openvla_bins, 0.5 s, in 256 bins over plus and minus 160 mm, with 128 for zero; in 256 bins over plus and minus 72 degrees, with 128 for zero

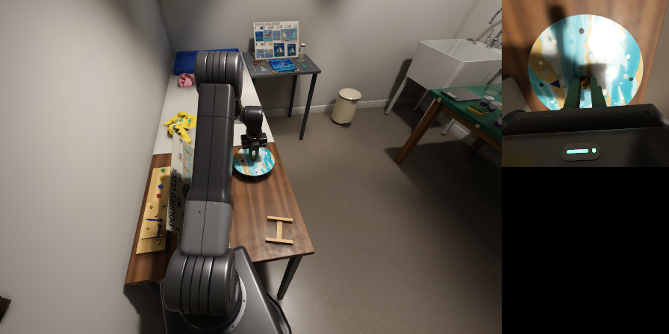R 13 -50 1008, 0 68 73, 99 -12 11, 16. Base. Camera 775, 0 -68 -73

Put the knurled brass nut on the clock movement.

128 128 128 128 128 128 71 128 128 128
